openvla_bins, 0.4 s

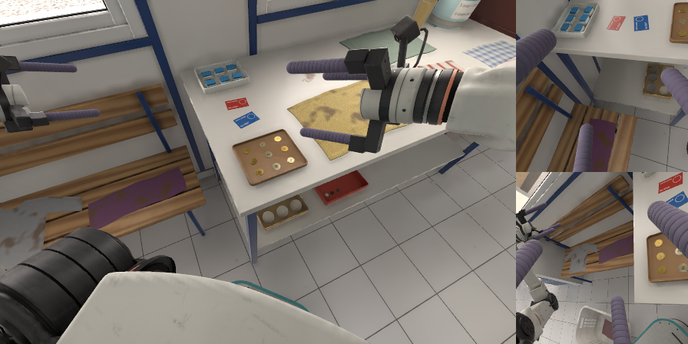R 90 -134 375, -73 -26 63, 61 -65 45, 116. L -412 -168 511, 60 -30 74, 74 57 -36, 116. Camera 568, 0 -56 -83

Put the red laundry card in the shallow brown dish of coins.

128 128 128 128 128 128 255 135 126 134 126 125 130 229
